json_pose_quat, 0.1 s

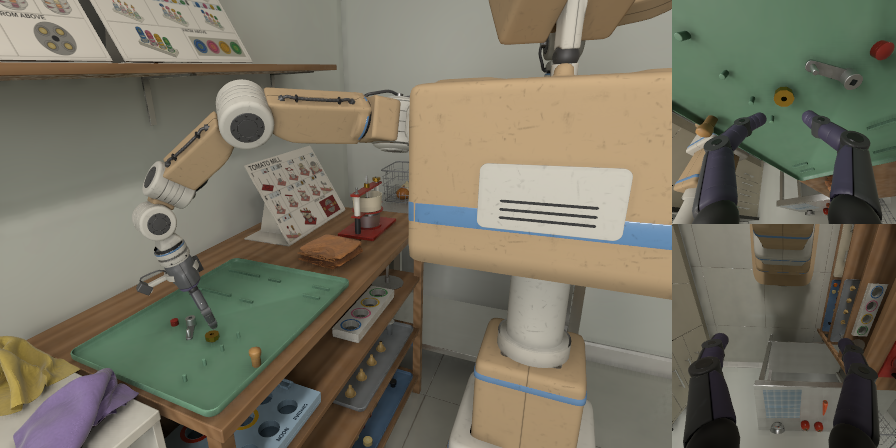R 282 14 329, 0 0 -100, 0 100 0, 126, tips 0 -74 146, 0 74 147. L -228 608 63, 24 -15 -96, 52 85 0, 42, tips 0 30 146, 0 -29 146. Base. Camera -770 -8 518, 83 46 -33, 47 -88 -5
{"right": {"position": [0.282, 0.014, 0.329], "rotation": [0.001, 0.000, -1.000, 0.001], "gripper": 0.126, "thumb": [0.000, -0.074, 0.146], "index": [0.000, 0.074, 0.147]}, "left": {"position": [-0.228, 0.608, 0.063], "rotation": [0.135, 0.267, 0.953, -0.039], "gripper": 0.042, "thumb": [0.000, 0.030, 0.146], "index": [0.000, -0.029, 0.146]}, "base": [0.000, 0.000, 0.000]}

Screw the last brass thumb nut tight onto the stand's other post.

{"right": {"position": [0.282, 0.015, 0.329]}, "left": {"position": [-0.229, 0.608, 0.060], "index": [0.000, -0.029, 0.147]}}
